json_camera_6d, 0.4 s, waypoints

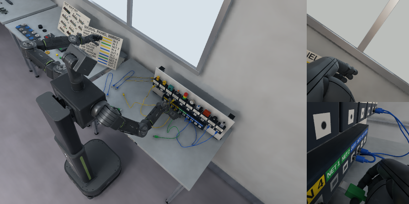R 195 110 1646, 28 20 94, 74 57 -35, 5, tips 15 26 91, 15 49 92, 6 38 53, -9 37 47, -18 36 43. L -421 -478 1558, 92 32 23, -12 78 -61, 81, tips 13 10 103, 18 -89 104, 3 -90 105, -11 -90 102, -24 -88 86. Base. Camera 1390, 13 -60 -79
{"right": {"position": [0.195, 0.110, 1.646], "rotation": [0.608, -0.794, -0.013, 0.741, 0.574, -0.348], "gripper": 0.005, "thumb": [0.015, 0.026, 0.091], "index": [0.015, 0.049, 0.092], "middle": [0.006, 0.038, 0.053], "ring": [-0.009, 0.037, 0.047], "little": [-0.018, 0.036, 0.043]}, "left": {"position": [-0.421, -0.478, 1.558], "rotation": [0.377, -0.532, -0.758, -0.119, 0.784, -0.610], "gripper": 0.081, "thumb": [0.013, 0.010, 0.103], "index": [0.018, -0.089, 0.104], "middle": [0.003, -0.090, 0.105], "ring": [-0.011, -0.090, 0.102], "little": [-0.024, -0.088, 0.086]}, "base": [0.000, 0.000, 0.000]}

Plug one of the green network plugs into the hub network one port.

{"right": {"position": [0.196, 0.111, 1.647], "rotation": [0.608, -0.794, -0.013, 0.741, 0.574, -0.349], "gripper": 0.000, "thumb": [0.015, 0.032, 0.088], "index": [0.016, 0.042, 0.089], "middle": [0.006, 0.038, 0.053], "ring": [-0.009, 0.036, 0.047], "little": [-0.018, 0.035, 0.043]}, "left": {"position": [-0.421, -0.478, 1.558], "rotation": [0.380, -0.532, -0.757, -0.127, 0.780, -0.613], "gripper": 0.081, "thumb": [0.013, 0.010, 0.103], "index": [0.018, -0.089, 0.104], "middle": [0.003, -0.090, 0.105], "ring": [-0.011, -0.090, 0.102], "little": [-0.024, -0.088, 0.086]}, "base": [0.000, 0.000, 0.000]}
